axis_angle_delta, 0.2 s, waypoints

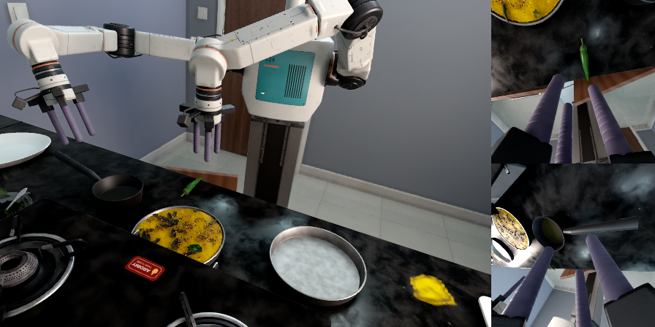R 604 -506 145, 12 39 -91, 21 -91 -36, 62. L 538 -176 124, -1 1 -100, -22 -98 -1, 49. Camera 1270 8 518, -87 -9 -49, -15 98 10

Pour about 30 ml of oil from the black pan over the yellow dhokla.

right position: 0.2 -0.9 -2.0; rotation: 0.75 -0.45 0.48 3.1
left position: 0.5 -3.0 -3.4; rotation: -0.32 -0.20 -0.93 1.6; gripper: 4.9
